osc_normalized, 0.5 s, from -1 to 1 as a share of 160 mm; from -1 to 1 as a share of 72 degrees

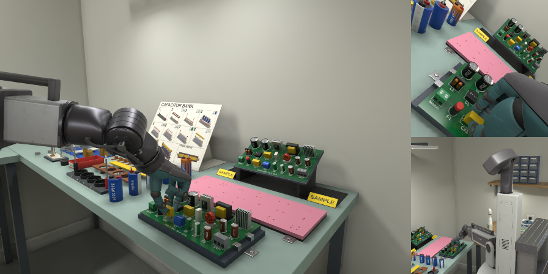R 609 -263 38, 1 1 -100, 99 17 1, 8, tips 16 36 121, 23 60 122, 6 59 122, -8 28 65, -16 31 56. Base. Camera 302 -753 312, 64 74 -18, 76 -65 0

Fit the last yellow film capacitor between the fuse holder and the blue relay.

[-0.001, 0.000, -0.036, 0.000, 0.000, 0.000, 1.00, 0.000, 0.000, 0.000, 0.000, 0.000, 0.000, 0.000, 0.000, 0.000, 0.000, 0.000, 0.000, 0.000, 0.000, 0.000, 0.000, 0.000, 0.000]
